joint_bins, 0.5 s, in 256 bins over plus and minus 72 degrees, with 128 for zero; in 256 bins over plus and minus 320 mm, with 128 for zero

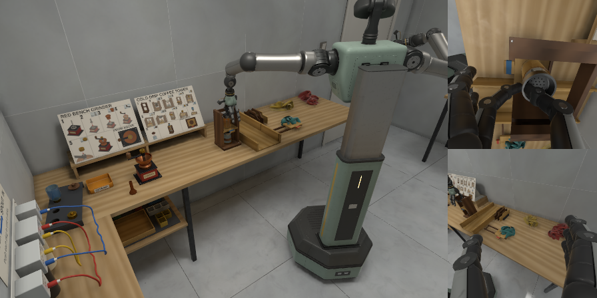R joints 5 71 27 109 -67 33 152, 523 -340 568, 51 79 -35, 85 -52 6, 126, tips 0 -75 145, 23 74 147, 0 74 147, -23 74 147. L joints 40 97 -62 88 -65 4 -67, 347 672 233, 5 4 -100, 87 49 6, 0, tips 0 10 144, 23 -78 145, 0 -6 146, -23 -81 144. Torso joints 869. Base. Camera -1324 792 997, 85 -4 -52, -6 -100 -3

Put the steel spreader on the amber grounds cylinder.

128 128 128 128 128 128 128 255 128 128 128 128 128 128 128 128 128 128 128 128 128 127 129 127 127 127 127 0 128 128 128 128 128 128 128 128 128 128 128 128 128 128 128 128
